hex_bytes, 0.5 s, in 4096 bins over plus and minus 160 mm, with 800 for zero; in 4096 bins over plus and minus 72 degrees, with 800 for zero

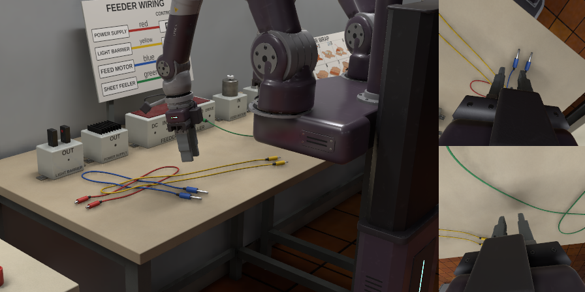R 157 508 1822, -1 100 0, 63 1 77, 28. L -61 516 1407, 19 98 -6, -31 0 -95, 30. Base. Camera 613, 1 33 94, 100 -2 0

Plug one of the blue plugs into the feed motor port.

8038017FF7F97FF800B4D8007FA800800800800AD46FFA2B803
